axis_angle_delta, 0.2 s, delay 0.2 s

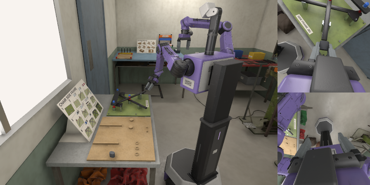R 357 -38 464, 0 0 -100, 0 -100 0, 94. L 488 229 84, -21 70 -68, 96 28 0, 29. Base. Camera -743 992 702, 80 -43 -41, -47 -88 1

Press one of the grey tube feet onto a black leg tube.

right position: 0.0 0.0 0.0
left position: -0.1 0.2 -1.3; gripper: 0.0
base: 0.0 0.0 0.0
